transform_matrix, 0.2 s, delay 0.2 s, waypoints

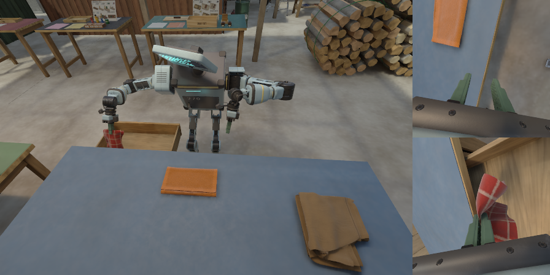R 413 -586 864, 53 -7 -84, -85 1 -53, 3. L 449 201 962, 43 -15 -89, -90 0 -43, 39. Base. Camera 1259 178 1736, -69 -9 -72, -9 99 -4
right matrix: -0.048 -0.845 0.532 0.413 -0.997 0.010 -0.075 -0.586 0.058 -0.534 -0.843 0.864; gripper: 0.003
left matrix: -0.071 -0.901 0.427 0.449 -0.988 0.005 -0.153 0.201 0.136 -0.433 -0.891 0.962; gripper: 0.039
base: 0.000 0.000 0.000

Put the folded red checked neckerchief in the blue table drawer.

right matrix: -0.051 -0.845 0.532 0.414 -0.997 0.009 -0.080 -0.600 0.063 -0.535 -0.843 0.835; gripper: 0.005
left matrix: -0.071 -0.903 0.425 0.449 -0.988 0.005 -0.155 0.201 0.138 -0.430 -0.892 0.962
